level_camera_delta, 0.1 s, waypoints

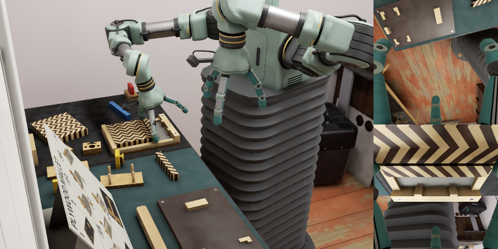R -84 766 1435, 29 95 11, 13 -16 98, 142, tips 0 -94 140, 82 47 139, -81 47 139. L 104 490 1014, 0 100 0, -61 0 80, 142, tips 0 82 147, 71 -41 147, -71 -41 147. Base. Camera 812, 0 47 88, 100 0 0

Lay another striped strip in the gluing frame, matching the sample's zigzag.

R501500502500500500500t500513507i489493507m510494507 L500500501500500500500 B500500500
